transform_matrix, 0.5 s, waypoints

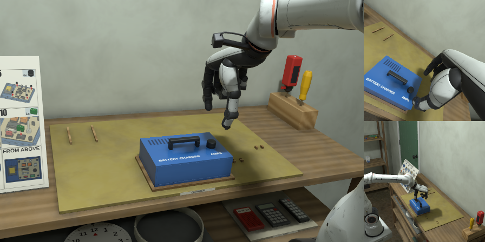R 503 -133 989, 2 -1 -100, 98 -19 2, 51, tips 22 16 177, 22 114 177, 9 62 105, -15 58 90, -31 57 82. Base. Camera -108 389 1310, 75 -52 -41, -53 -84 9
matrix: 0.187 0.982 0.021 0.503 0.982 -0.187 -0.008 -0.133 -0.003 0.022 -1.000 0.989; gripper: 0.051; thumb: 0.022 0.016 0.177; index: 0.022 0.114 0.177; middle: 0.009 0.062 0.105; ring: -0.015 0.058 0.090; little: -0.031 0.057 0.082
base: 0.000 0.000 0.000

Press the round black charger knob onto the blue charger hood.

matrix: 0.185 0.983 0.016 0.503 0.983 -0.185 -0.005 -0.133 -0.002 0.017 -1.000 1.020; gripper: 0.053; thumb: 0.021 0.015 0.177; index: 0.021 0.117 0.178; ring: -0.014 0.057 0.094; little: -0.030 0.055 0.085
